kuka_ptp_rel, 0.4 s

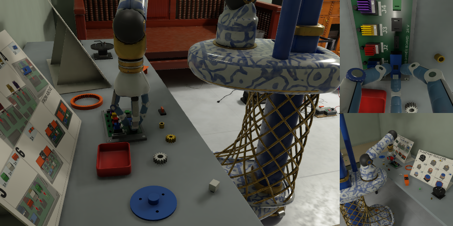R joints -20 62 48 89 -54 55 -81, 386 400 38, 0 -2 -100, -98 22 0, 17, tips 0 -18 146, 14 8 146, -14 7 145. Torso joints 504. Base. Camera 290 1082 427, 0 -89 -46, -100 -1 3

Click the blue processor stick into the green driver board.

PTP_REL {A1 0.29, A2 0.07, A3 -0.41, A4 0.98, A5 -0.77, A6 -1.96, A7 0.87}
GRIP(1.8)
